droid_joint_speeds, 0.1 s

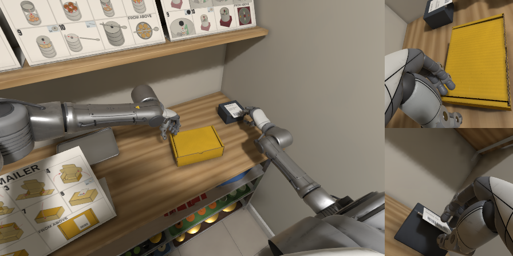R joints -1 37 1 89 30 -5 7, 652 -556 92, 73 -3 -68, 68 -3 73, 20, tips 16 33 135, 25 69 136, 6 69 135, -11 69 131. L joints 86 18 -93 81 77 -44 24, 647 -147 143, -8 15 -99, -46 87 17, 39, tips 14 -23 134, 25 -78 136, 6 -79 136, -11 -79 132. Torso joints 857. Base. Head -23 45. Camera 131 -35 699, 65 -28 -71, -39 -92 0

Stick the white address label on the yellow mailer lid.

[0.15, 0.01, -0.20, -0.41, 0.14, 0.65, -0.09, 0.81, 0.000, 0.000, 0.000, 0.000, 0.000, 0.000, 0.000, 0.000, 0.000, 0.000, 0.000, 0.000, 0.00, 0.00, 0.00, 0.00, 0.00, 0.00, 0.00, 0.62, 0.000, 0.000, 0.000, 0.000, 0.000, 0.000, 0.000, 0.000, 0.000, 0.000, 0.000, 0.000, 0.000, 0.000, 0.000, 0.00, 0.00, 0.00]
